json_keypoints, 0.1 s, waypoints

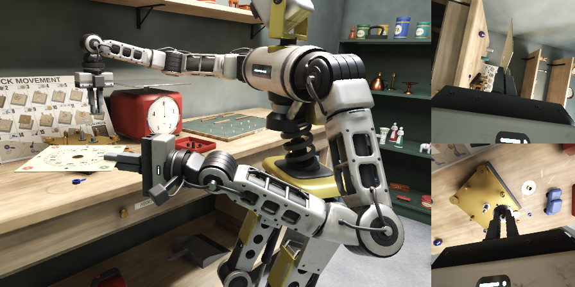R 545 -342 177, 0 0 -100, -90 -43 0, 12. L 486 172 167, 86 -50 0, 0 0 100, 1. Base. Camera 463 780 370, -28 -92 -27, -96 28 3
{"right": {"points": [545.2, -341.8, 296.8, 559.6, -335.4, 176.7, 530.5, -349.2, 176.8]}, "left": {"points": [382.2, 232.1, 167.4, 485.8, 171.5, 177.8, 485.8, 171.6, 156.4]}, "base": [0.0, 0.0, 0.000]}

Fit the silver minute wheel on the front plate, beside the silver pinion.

{"right": {"points": [550.8, -323.2, 291.8, 559.6, -318.8, 171.8, 541.6, -327.4, 171.8]}, "left": {"points": [381.9, 230.8, 169.2, 485.5, 170.3, 178.9, 485.4, 170.3, 158.9]}, "base": [-0.1, -0.2, 0.000]}
